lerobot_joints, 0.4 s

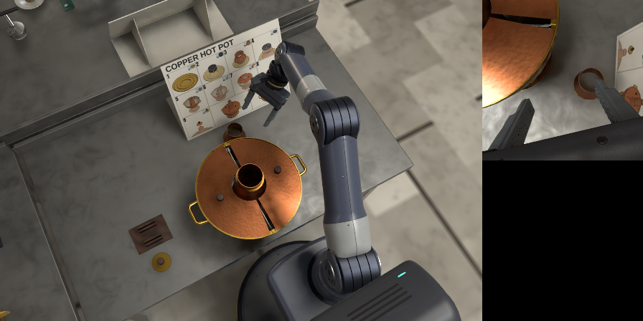R joints 14 59 55 27 86 47, 596 -25 953, -18 51 -84, 93 37 2, 78. Torso joints 541. Base. Camera 56 339 2195, 32 -19 -93, -45 -89 3
{"j1.pos": 13.6, "j2.pos": 59.4, "j3.pos": 55.0, "j4.pos": 27.2, "j5.pos": 85.8, "j6.pos": 47.1, "grip.pos": 71, "t1.pos": 540.7, "forward.pos": 0.0, "left.pos": 0.0, "turn_left.pos": 0.0}

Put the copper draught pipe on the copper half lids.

{"j1.pos": 12.5, "j2.pos": 64.5, "j3.pos": 55.8, "j4.pos": 35.7, "j5.pos": 73.1, "j6.pos": 59.3, "grip.pos": 71, "t1.pos": 540.8, "forward.pos": 0.0, "left.pos": 0.2, "turn_left.pos": 0.0}
